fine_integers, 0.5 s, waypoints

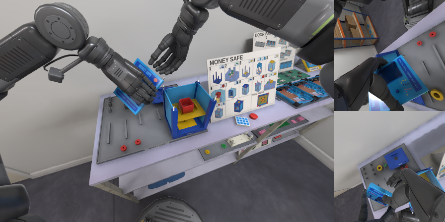R 517 139 305, -41 71 -57, 75 -9 -66, 32, tips 15 24 124, 21 70 125, 4 72 126, -13 73 122, -28 75 109. L 459 195 235, 68 1 -74, 44 80 41, 96, tips 17 27 116, 22 -110 121, 5 -108 125, -12 -108 122, -28 -105 102. Base. Head 12 38. Camera 155 19 471, 67 16 -73, 20 -98 -3
51656,13949,30465,-18112,-12075,-676,3193,1518,2429,12402,2080,7038,12548,438,7207,12552,-1255,7311,12169,-2773,7506,10922,45872,19541,23474,7707,22971,3108,9600,1666,2657,11631,2174,-10957,12078,452,-10848,12500,-1223,-10807,12169,-2780,-10465,10176,0,0,0,2018,6628

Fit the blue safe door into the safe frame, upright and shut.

50479,15672,29044,-18116,-12073,-678,3624,1523,2133,12459,2079,7272,12573,437,7264,12581,-1258,7326,12168,-2765,7525,10926,45873,19557,23489,7705,22974,3109,9600,1081,1502,12018,2173,-10092,12350,525,-9364,12651,-1173,-9690,12452,-2881,-10323,10216,-1,3,-2,2013,6628
